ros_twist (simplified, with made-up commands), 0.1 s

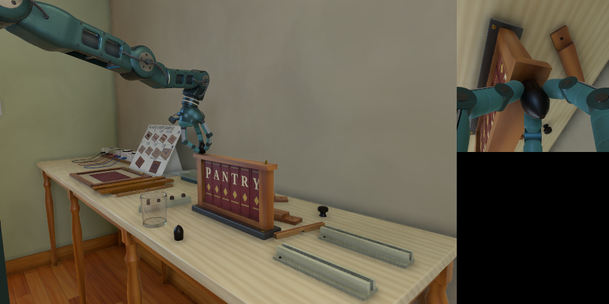R 380 527 238, 25 21 -94, 78 54 33, 22, tips 0 -19 151, 18 10 152, -16 10 151. Base. Camera 600 -591 364, -11 99 -13, 99 11 -2

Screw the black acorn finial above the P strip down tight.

twist: {linear: {x: 0.000, y: 0.000, z: 0.000}, angular: {x: 0.02, y: 0.23, z: -2.22}}
gripper: {position: 0.007}
thumb: {thumb_x: 0.000, thumb_y: 0.000, thumb_z: 0.000}
index: {index_x: 0.000, index_y: 0.000, index_z: 0.000}
middle: {middle_x: 0.000, middle_y: 0.000, middle_z: 0.000}
cmd_vel: {linear: {x: 0.000, y: 0.000}, angular: {z: 0.00}}
